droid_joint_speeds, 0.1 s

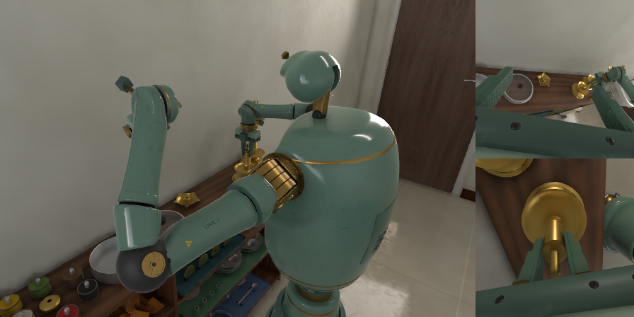R joints 78 51 -76 83 -136 108 82, 534 -343 943, 0 -1 -100, -100 -7 0, 27. L joints 40 80 21 131 -101 90 16, 382 295 1322, 72 -51 -47, -35 -85 39, 110. Torso joints 347. Base. Camera -266 792 1621, 54 -71 -45, -79 -61 2

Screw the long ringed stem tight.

[-0.17, -0.08, 0.27, -0.02, -0.30, 0.25, 1.95, 0.86, -0.01, -0.01, 0.01, 0.00, 0.00, 0.01, -0.01, 0.00, 0.000, 0.000, 0.000, 0.00]
